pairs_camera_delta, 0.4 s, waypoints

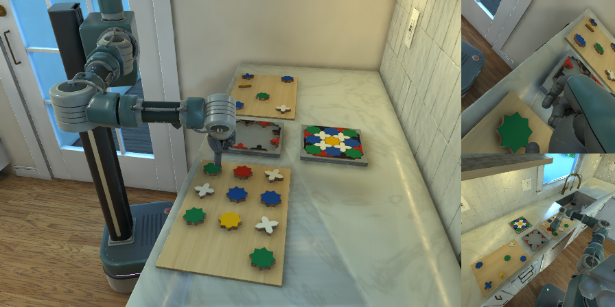R -38 13 970, 2 82 57, -4 -57 82, 31, tips 15 15 107, 16 79 108, 6 43 74, -10 40 66, -22 39 60. Base. Camera 610, -1 -82 -57

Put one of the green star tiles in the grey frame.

position x=-13 y=+15 z=-1 rotation rx=-0.2 ry=-1.1 rz=-0.2 grip=-1 thumb thumb_x=+0 thumb_y=+0 thumb_z=+1 index index_x=+0 index_y=-1 index_z=+0 middle middle_x=+0 middle_y=+0 middle_z=+0 ring ring_x=+0 ring_y=+0 ring_z=+0 little little_x=+0 little_y=+0 little_z=-1 | base forward=+0 left=+0 turn_left=+0.0
